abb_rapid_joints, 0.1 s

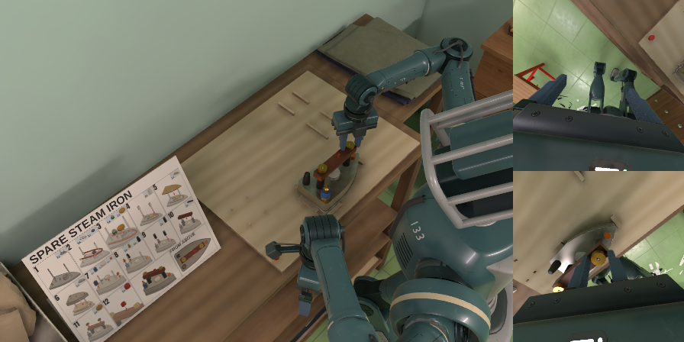R joints 98 83 -91 134 -85 95 108, 311 -317 150, 0 -1 -100, -84 -54 1, 33. L joints -26 132 53 130 -50 79 -115, 299 186 266, 0 0 -100, 0 -100 0, 110. Torso joints 351. Base. Camera 245 739 1361, 18 -58 -79, -95 -31 0
T_ROB_R: MoveAbsJ [98.2,83.1,-91.3,133.8,-84.9,94.7,108.1], vmax, fine, tool0;
T_ROB_R: g_MoveTo 33.1;
T_ROB_L: MoveAbsJ [-26.1,132.2,52.5,130.3,-50.2,78.9,-115.4], vmax, fine, tool0;
T_ROB_L: g_MoveTo 110.0;
Set_torso [351.2];
Set_base [0.0,0.0,0.0];

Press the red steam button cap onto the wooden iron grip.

T_ROB_R: MoveAbsJ [99.3,82.6,-90.0,133.6,-83.1,96.3,108.5], vmax, fine, tool0;
